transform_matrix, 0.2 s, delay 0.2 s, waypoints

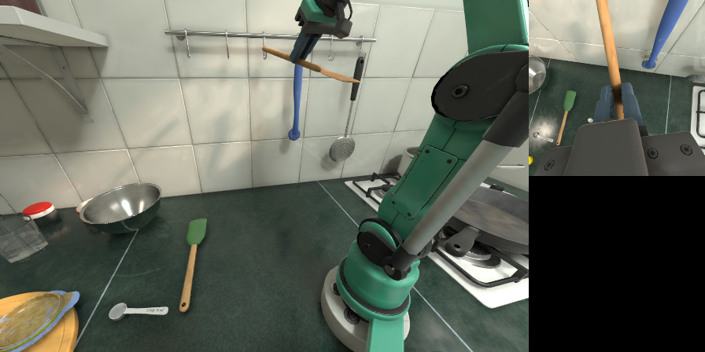R 247 -167 451, 62 -34 -71, -45 -89 4, 10. Camera 50 264 414, 48 -73 -48, -83 -55 0
matrix: 0.647 -0.448 0.617 0.247 -0.294 -0.893 -0.340 -0.167 0.703 0.039 -0.710 0.451; gripper: 0.010

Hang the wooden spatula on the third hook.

matrix: 0.602 -0.433 0.671 0.249 -0.194 -0.894 -0.403 -0.174 0.775 0.112 -0.622 0.424; gripper: 0.000
